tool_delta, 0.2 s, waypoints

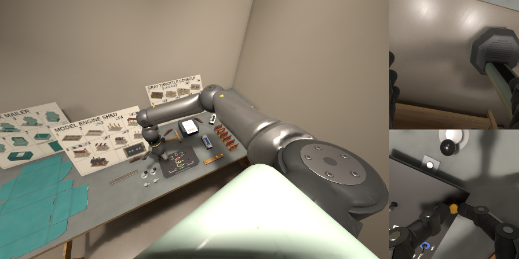R -194 682 377, 1 100 1, -82 1 57, 7, tips 0 -14 144, 23 87 141, 0 11 146, -23 86 141. L -547 359 -135, 0 100 0, 82 0 57, 126, tips 0 76 145, 23 -74 147, 0 -74 147, -23 -74 147. Base. Head -34 49. Camera 742, 0 75 66, 100 0 0

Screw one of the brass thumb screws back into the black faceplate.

R502499502500500553493t500503499i500506496m500494498r500501499 L500500500 B500500500
